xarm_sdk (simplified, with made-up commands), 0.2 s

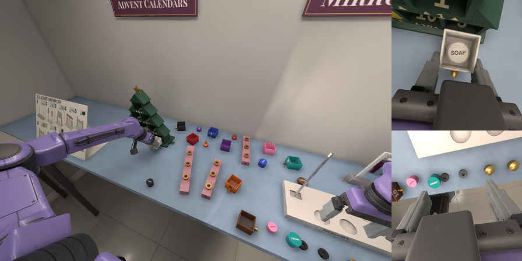R 428 -301 1019, 0 0 -100, 0 -100 0, 94. L 573 478 914, 47 0 -88, 0 -100 0, 53. Base. Camera 130 33 1468, 72 30 -62, 38 -93 0
right.set_servo_cartesian([427.9, -301.0, 1019.2, -180.0, 0.0, 0.0])
right.set_gripper_position(850)
left.set_servo_cartesian([572.6, 478.3, 914.2, 179.8, -28.0, 0.2])
left.set_gripper_position(478)
base.move(0.0, 0.0, 0.0)

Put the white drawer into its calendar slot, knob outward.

right.set_servo_cartesian([428.0, -301.3, 1019.0, -180.0, 0.0, 0.0])
left.set_servo_cartesian([576.2, 477.7, 915.0, 179.8, -28.0, 0.3])
left.set_gripper_position(456)
base.move(-0.2, 0.0, 0.0)
